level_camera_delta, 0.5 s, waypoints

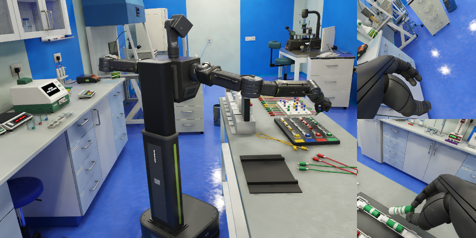R 706 506 1498, 1 89 46, 100 -5 7, 3, tips 13 29 104, 14 50 105, 5 37 55, -9 35 48, -18 34 44. L -285 479 2262, -1 100 0, 10 0 -99, 36, tips 13 -15 105, 20 -64 105, 6 -64 105, -8 -34 55, -18 -33 50. Base. Camera 614, -2 32 95, 100 6 0

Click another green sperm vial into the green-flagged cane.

R493554448515512506497t501507498i501495499m500500500r500500500l500500500 L500500500t500500500m500499500r500500500l500500500 B500500500
